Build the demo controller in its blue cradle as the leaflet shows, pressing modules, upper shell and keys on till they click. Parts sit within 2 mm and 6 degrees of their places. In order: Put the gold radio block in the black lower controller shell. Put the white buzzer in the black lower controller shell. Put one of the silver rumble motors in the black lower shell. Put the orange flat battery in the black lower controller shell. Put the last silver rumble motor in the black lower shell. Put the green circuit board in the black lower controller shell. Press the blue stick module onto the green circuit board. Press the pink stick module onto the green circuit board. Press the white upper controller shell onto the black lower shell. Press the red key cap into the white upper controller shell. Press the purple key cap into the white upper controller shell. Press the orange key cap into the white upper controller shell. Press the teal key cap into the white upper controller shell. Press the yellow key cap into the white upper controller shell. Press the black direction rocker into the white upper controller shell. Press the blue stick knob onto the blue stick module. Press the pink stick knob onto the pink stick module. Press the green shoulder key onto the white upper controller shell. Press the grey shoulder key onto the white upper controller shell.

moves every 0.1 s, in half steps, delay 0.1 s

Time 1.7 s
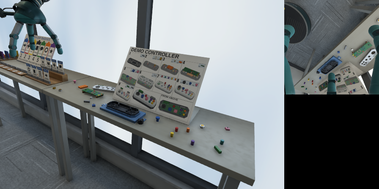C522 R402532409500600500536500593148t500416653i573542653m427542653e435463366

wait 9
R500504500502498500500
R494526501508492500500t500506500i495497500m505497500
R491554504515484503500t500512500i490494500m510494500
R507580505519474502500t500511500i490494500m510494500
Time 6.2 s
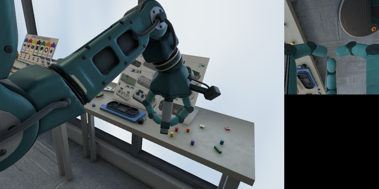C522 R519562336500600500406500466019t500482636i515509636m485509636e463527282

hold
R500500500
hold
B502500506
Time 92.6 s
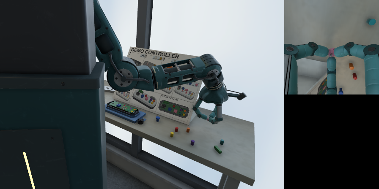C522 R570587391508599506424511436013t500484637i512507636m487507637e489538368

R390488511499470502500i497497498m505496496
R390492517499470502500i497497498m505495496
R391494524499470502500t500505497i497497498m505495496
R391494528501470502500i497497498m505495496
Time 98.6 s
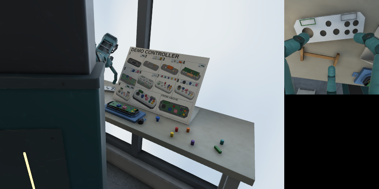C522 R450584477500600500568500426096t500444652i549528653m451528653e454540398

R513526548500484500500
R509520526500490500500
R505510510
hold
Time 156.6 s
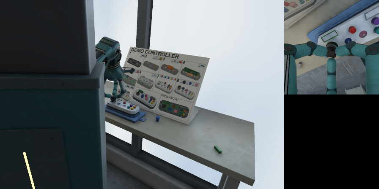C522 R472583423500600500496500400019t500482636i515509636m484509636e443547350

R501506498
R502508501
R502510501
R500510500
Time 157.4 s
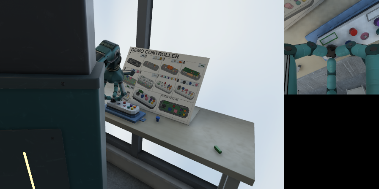C522 R472586423500600500494500400019t500482636i515509636m484509636e443547349

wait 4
R499500498
hold
R500500500
Ri494497496m504497498
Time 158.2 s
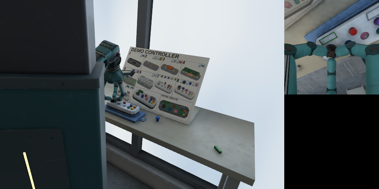C522 R472586423500600500494500400019t500482636i515509636m484509636e442547349

Rt500504498i493496495m505496497
R500504500t500506497i491495494m507495496
R500506500m508495495
R500508500t500506496
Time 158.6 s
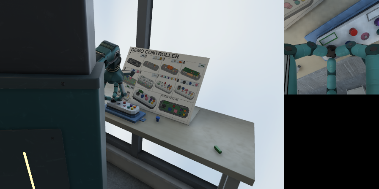C522 R472587423500600500494500400019t500482636i515509636m484509637e442547349

R500508500
R500508500
hold
R500506500
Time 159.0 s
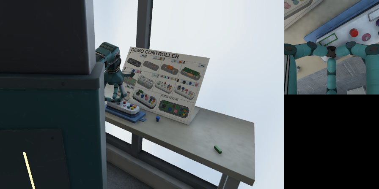C522 R472588423500600500494500400019t500482636i515509636m484509636e442547349

hold
hold
R500502500t500504497i493496495m506496496
R500498500t500502499i497499499m502499499
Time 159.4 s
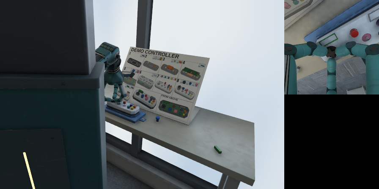C522 R472588423500600501494501400019t500482636i515509636m484509637e442547348

R500496500t500499500i501500500m499500500
R500494500t500498500i501501500m499501500
R500490500t500497500i502501500m498501500
R500486500t500497500i504502500m497502500
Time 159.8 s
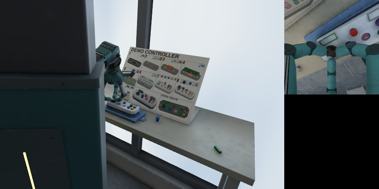C522 R472587423500600500494500400021t500481636i515509636m484510637e442547349

R500484500
R500484500
R500488500
hold
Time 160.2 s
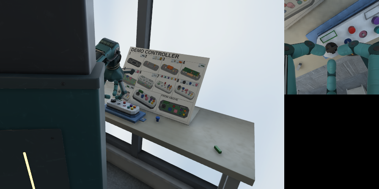C522 R472584423500600500494500400027t500478636i519511636m481511637e443547349

hold
hold
R511482497500498500500t500502500i499499499m502499499
R526466491500494500500t500504499i496498498m505497498
R554470479500490500500t500501500i499499500m501499499
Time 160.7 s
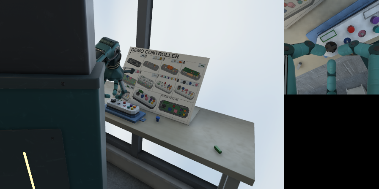C522 R473582423500600500495500400027t500479636i519511636m481511636e443547350

R579486465500486500500t500502499i497498499m503498498
R594500459500486500500t500499501i501501501m499501501
R596508460498486499500t500499501
R596512460498486499500
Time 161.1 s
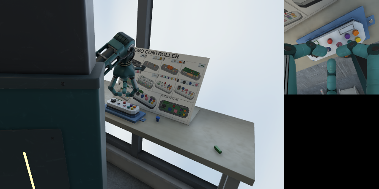C522 R487578417500600501503501400021t500481635i516509635m484509635e444548357

R596512460498486499500
R596512458498486499500
R594514459498488499500
R586522463498488499500
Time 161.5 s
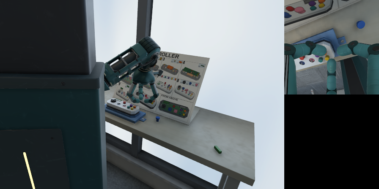C522 R507581408500600500513501401023t500480636i518510636m483510636e454548365

R574532470499488498500
R547536481499490498500
R522534490
R505520497500498500500
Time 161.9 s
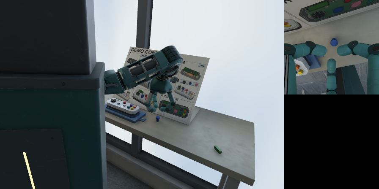C522 R522587402500600500521500402023t500480636i518510636m483510636e465547367

hold
hold
R500516500
R501530498
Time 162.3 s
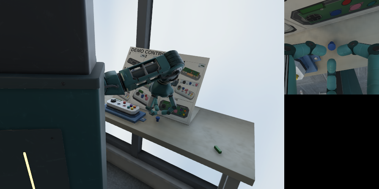C522 R523589402500600500522500403023t500480636i518510636m483510636e465547367

R500530500
R500520500
R500510500
hold
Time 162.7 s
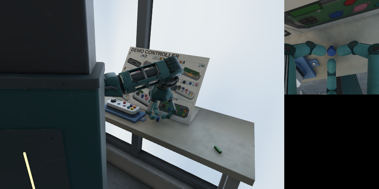C522 R523595402500600500522500403023t500480636i518510636m483510636e465547366

hold
hold
Rt500505500i496498500m504498500
hold
Rt500505500m504498500
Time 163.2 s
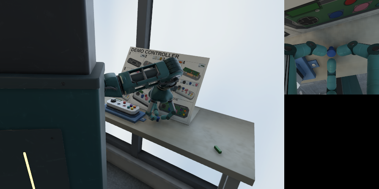C522 R523595402500600500522500402019t500483636i516509636m484509636e464547366

Rt500504500i496498500m504498500
Rt500504500i496498500m504498500
Rt500504500i496498500m504498500
Rt500500499i498499499m502499499
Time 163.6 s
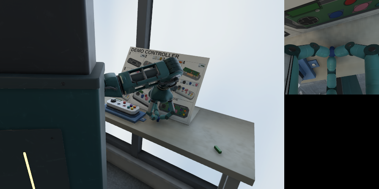C522 R523595402500600500522500403012t500487637i513508637m488507637e464547366

Rt500502497i496498496m505497496
Rt500503496i495497495m506497495
hold
Rt500503498
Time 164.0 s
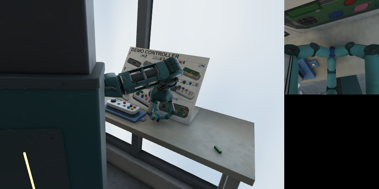C522 R523595402500600500522500403012t500487636i513508636m488507637e464547366

hold
hold
R498488501
R493472504
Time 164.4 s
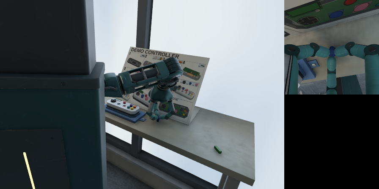C522 R523595402500600500522500402012t500487636i513508636m488507637e464547366

R469458512500498500500
R444450521500494500500
R423452527500492500500
R414460531500492500500
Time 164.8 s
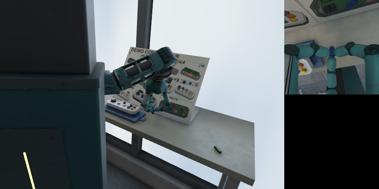C522 R515586405500600500525500403012t500487636i513508636m488507637e461547366

R409470533500492500500
R407476533499492502500
R405482532499494502500
R407490533501494502500
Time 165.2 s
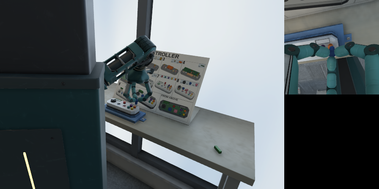C522 R494579412501600499531499405012t500487636i513508636m488507637e449548362

R418498530502494501500
R432504524502494501500
R458510515
R481514507501498502500
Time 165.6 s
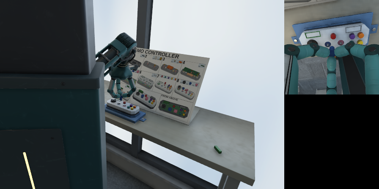C522 R480579417501600500534500406012t500487636i513508636m488507637e444548357

R496512501
R500506500
hold
hold
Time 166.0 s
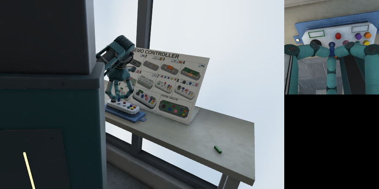C522 R479581417500600500534500406012t500487636i513508636m488507637e443548356

R502504501
R502510501
R502512501
R500510500
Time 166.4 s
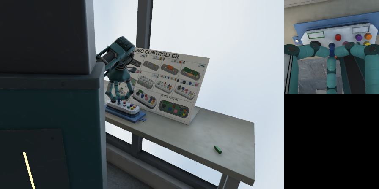C522 R479583417500600500534500406012t500487636i513508636m488507637e443548356

R500508500
R500506500
Rt500502499m506497495
hold
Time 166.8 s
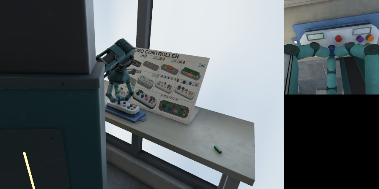C522 R479584417500600500534500406012t500487636i513508636m488507637e443548355

hold
R500504500t500504498i492495495m508495494
R500508500i491495494m509495493
R500508500t500505498
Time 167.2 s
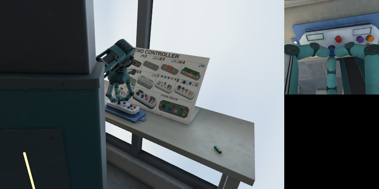C522 R479585417500600500534500406012t500487636i513508636m488507636e442548355

R500508500t500505497
R500506500
R498506499
R500506500
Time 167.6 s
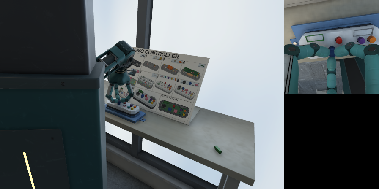C522 R479586417500600500534500406012t500487636i513508636m488507636e442548355

hold
hold
R500502500t500502499i495497497m505497497
R500500500t500500501i499500500m501500500
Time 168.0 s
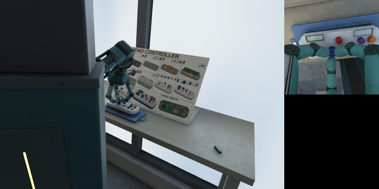C522 R479586417500600501534501406012t500487636i513508636m488507636e442548355

R500498500t500499500i501500500m499500500
R499492502t500498500i502501500m498501500
R497480503t500497500i503502500m497502500
R491468510t500494500i504502500m495503500
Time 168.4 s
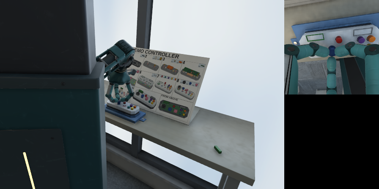C522 R479584417500600500534500406014t500485636i514508636m487508636e442548355

R466470536504498501500
R441478564505496504500
R424490580505496504500
R421498583505496504500
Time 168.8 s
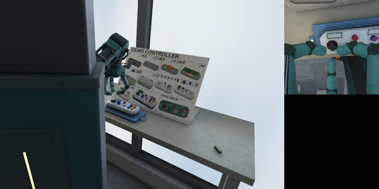C522 R471579426499600502536503407024t500480636i517510636m482510636e445548356

R421502585505496504500
R421502585507496504500
R421504585
R421504585506498502500
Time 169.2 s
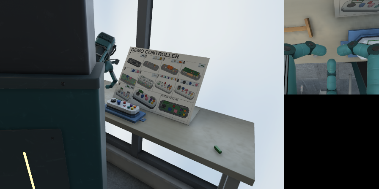C522 R455579443497600505538506408024t500480636i517510636m482510636e450548363

R421504585508496502500
R421504585507496504500
R421504585505496504500
R421504585505496504500
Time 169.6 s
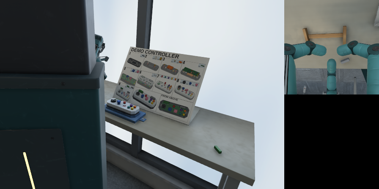C522 R438580461496600509540510409024t500480636i517510636m482510636e449547376

R421504583507498504500
R421504585508498502500
R421504583506496502500
R423506584506496502500
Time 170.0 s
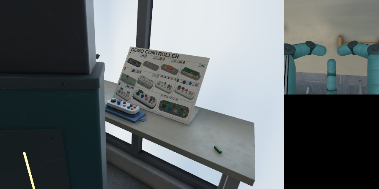C522 R421581478494599512542513410024t500480636i517510636m482510636e445543391

R422508585507498504500
R423510584507498504500
R426518580508496502500
R435526572508496502500
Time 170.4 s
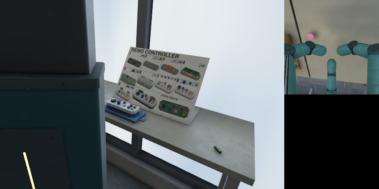C522 R405583495492599515544517412024t500480636i517510636m482510636e437535406

R455532551
R475532528504498501500
R493522510504498501500
hold
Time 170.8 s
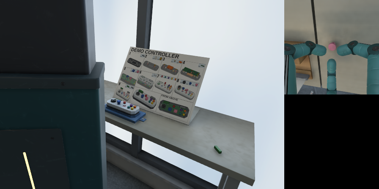C522 R396589505491598517546519413024t500480636i517510636m482510636e431525417

hold
hold
R499516502
R498530501
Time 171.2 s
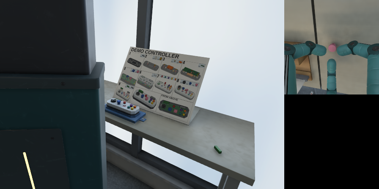C522 R397590505491598518546521414024t500480636i517510636m482510636e431525417

R498530501
R500520500
R500510500
hold
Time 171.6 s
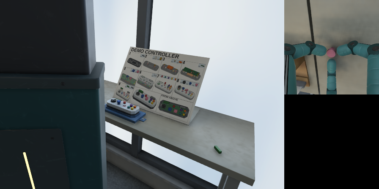C522 R396595505491598518546521414024t500480636i517510636m482510636e430523419

hold
hold
Rt500506500i496498500m504497500
hold
Rt500505500i496498500m504497500
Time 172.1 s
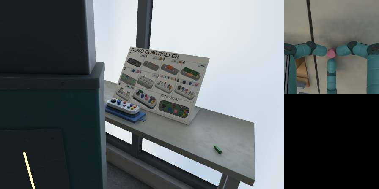C522 R396595505491598518546521414019t500483636i516509637m484509637e430523419

Rt500504500i496497500m504497500
Rt500504500i496497500m504497500
Rt500499500i499500500m501500500
Rt500501498i497498497m503498497
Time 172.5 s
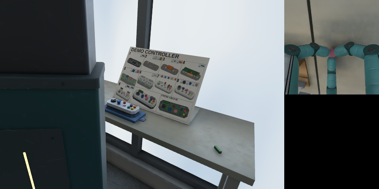C522 R396595505491598519546521414012t500487637i513507638m487507638e430523419

Rt500503496i495497495m506497495
Rm505497496
hold
hold
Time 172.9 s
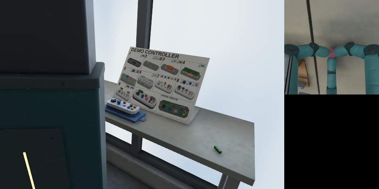C522 R396595505491598518546521414012t500486636i513507636m487507637e430523419

R502482499t500503498
R509466492500502500500
R529458471
R551462446500504500500
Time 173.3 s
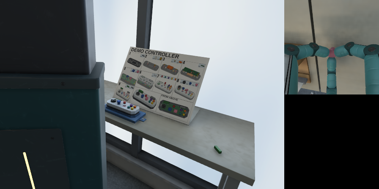C522 R399590503491598519545521413012t500486636i513507636m487507637e432528414

R567470428
R576478420
R581486418498502499500
R581490418498504499500
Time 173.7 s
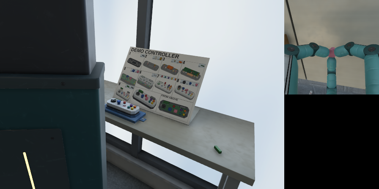C522 R411585489491598519544522413012t500486636i513507636m487507637e439538401

R581492418498504499500
R581494416
R581492416498502499500
R581492416498504499500
